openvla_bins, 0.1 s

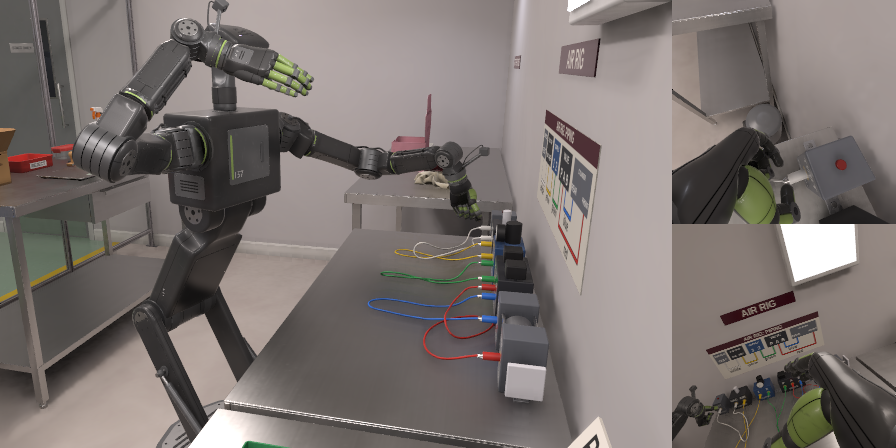R -102 -302 1181, 60 38 71, 74 9 -67, 96, tips 15 -12 123, 21 106 124, 4 106 125, -13 107 122, -28 104 102. L 432 -9 1651, 35 90 -27, -20 -21 -96, 13, tips 17 -27 106, 17 -67 108, 7 -44 73, -10 -41 62, -22 -40 56. Base. Camera 520, 0 -96 -28

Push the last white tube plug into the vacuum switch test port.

128 128 128 128 128 128 255 128 128 128 128 128 128 128 128 128 128 128 128 128 128 128 116 115 131 132 134 123 34 128 128 128 128 128 128 128 128 128 128 128 128 128 128 129 128 128 128
